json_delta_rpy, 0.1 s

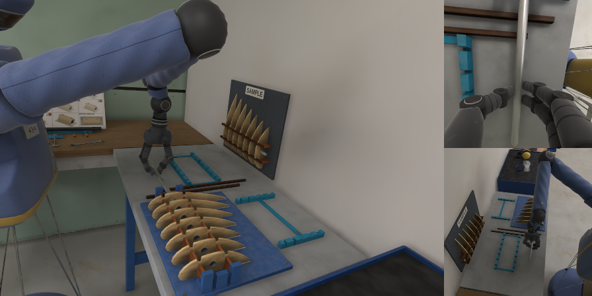R 529 71 43, -5 -3 -100, -98 -17 5, 10, tips 0 -17 176, 15 16 178, -15 16 178. Base. Camera 439 -945 497, 32 89 -32, 95 -30 11

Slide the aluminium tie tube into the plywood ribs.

{"arm": {"position": {"x": 0.8, "y": -3.1, "z": 0.6}, "grip": 0.00}}
